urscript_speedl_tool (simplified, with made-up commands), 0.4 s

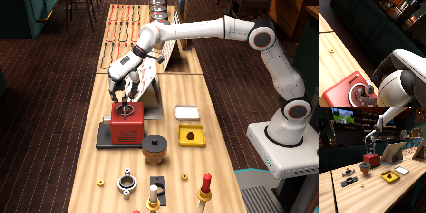R -123 773 1094, -1 100 0, -90 -1 -43, 28, tips 21 32 177, 21 101 178, 9 61 104, -14 57 90, -30 55 84. Base. Camera 1780, 2 60 80, 100 -4 0

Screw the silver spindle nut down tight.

speedl(in_tool([0.029, 0.060, 0.001, 0.00, 0.00, 0.00]), a=5)
rq_move(202)
set_thumb([0.000, 0.000, 0.000])
set_index([0.000, 0.000, 0.000])
set_middle([0.000, 0.000, 0.003])
set_ring([0.000, 0.000, 0.005])
set_little([0.000, 0.000, 0.000])
set_base([0.000, 0.000, 0.000])
